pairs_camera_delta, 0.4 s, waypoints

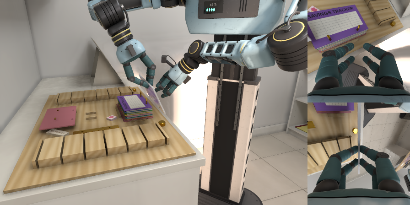R -22 -63 664, 46 84 30, 86 -51 10, 0, tips 18 -6 130, 19 7 131, -19 6 131, -19 -6 131. L 30 -51 875, -61 57 55, 20 -57 80, 19, tips 19 18 131, 19 -18 131, -19 -18 131, -19 18 131. Base. Camera 1140, -2 -94 -34

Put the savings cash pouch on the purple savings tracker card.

R: position x=-49 y=+0 z=+76 rotation rx=+8.8 ry=+9.5 rz=-25.9 thumb thumb_x=+0 thumb_y=+33 thumb_z=-26 index index_x=+0 index_y=-46 index_z=-49 middle middle_x=+0 middle_y=-46 middle_z=-50 ring ring_x=+0 ring_y=+45 ring_z=-49 | L: position x=+0 y=+0 z=+0 grip=+1 thumb thumb_x=+0 thumb_y=+0 thumb_z=+0 index index_x=+0 index_y=+0 index_z=+0 middle middle_x=+0 middle_y=+0 middle_z=+0 ring ring_x=+0 ring_y=+0 ring_z=-1 | base forward=+0 left=+0 turn_left=+0.0
